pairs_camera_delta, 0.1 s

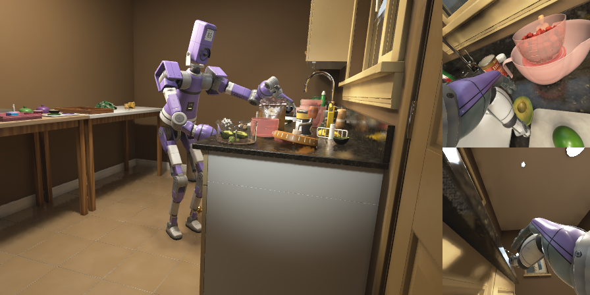R 50 -114 1599, 31 19 -93, -28 -92 -28, 15, tips 15 31 124, 21 62 126, 4 62 125, -13 62 122. L 422 -211 1853, -2 100 6, -98 -1 -18, 87, tips 15 4 125, 24 -98 125, 6 -98 125, -10 -40 66. Base. Camera 1099, 4 -98 -19

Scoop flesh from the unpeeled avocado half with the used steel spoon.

R: position x=+3 y=+1 z=-6 rotation rx=-0.3 ry=-0.1 rz=-0.2 grip=-1 index index_x=+0 index_y=+0 index_z=+0 middle middle_x=+0 middle_y=+0 middle_z=+0 ring ring_x=+0 ring_y=+0 ring_z=+0 | L: grip=-1 thumb thumb_x=+0 thumb_y=+1 thumb_z=+0 index index_x=+0 index_y=+1 index_z=+0 middle middle_x=+0 middle_y=+0 middle_z=+0 ring ring_x=+0 ring_y=+0 ring_z=+1 | base forward=+0 left=+0 turn_left=+0.0
